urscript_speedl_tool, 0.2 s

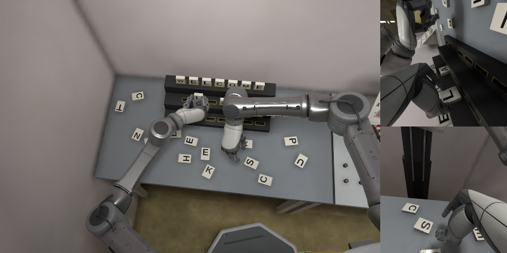R 123 1170 325, 32 93 -17, -48 0 -88, 19, tips 15 26 134, 16 76 135, 6 47 80, -11 43 71. L -32 1112 532, 12 36 93, -99 0 12, 18, tips 15 -27 134, 16 -73 135, 7 -49 68, -11 -46 60. Base. Camera 2088, -5 94 35, 100 6 0

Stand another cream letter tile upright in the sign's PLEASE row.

speedl(in_tool([0.008, 0.001, 0.013, 0.00, 0.00, 0.00]), a=5) # right
rq_move(205) # right
set_thumb([-0.004, -0.014, 0.001]) # right
set_index([0.000, 0.011, 0.000]) # right
set_middle([0.000, 0.000, 0.000]) # right
set_ring([0.000, 0.000, 0.000]) # right
speedl(in_tool([0.003, -0.001, 0.000, 0.00, 0.00, 0.00]), a=5) # left
rq_move(249) # left
set_thumb([0.000, 0.000, 0.000]) # left
set_index([0.000, 0.000, 0.000]) # left
set_middle([0.000, 0.000, 0.000]) # left
set_ring([0.000, 0.000, 0.000]) # left
set_base([0.000, 0.000, 0.00])
